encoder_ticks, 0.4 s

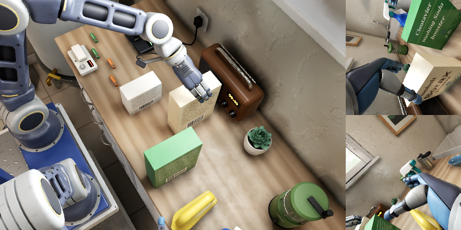R joints 96 16 4 142 89 90 -60, 403 -402 243, 81 57 9, 58 -81 -10, 81, tips 13 -10 103, 18 89 104, 3 90 105, -11 90 102. L joints 11 12 34 106 36 36 -102, 647 -98 230, 39 1 -92, 0 100 1, 81, tips 13 8 104, 18 -86 105, 3 -88 106, -11 -88 102. Torso joints 491. Camera 322 -438 964, 27 36 -89, 84 -55 4
3140,2230,2092,3667,3063,3073,1361,81,13,-10,103,18,89,104,3,90,105,-11,90,102,2173,2187,2435,3255,2456,2453,890,81,13,8,104,18,-86,105,3,-88,106,-11,-88,102,491

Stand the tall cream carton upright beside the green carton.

3140,2230,2092,3667,3063,3073,1361,81,13,-10,103,18,89,104,3,90,105,-11,90,102,2172,2242,2441,3269,2463,2397,848,81,12,8,104,18,-87,105,3,-88,106,-11,-88,102,491
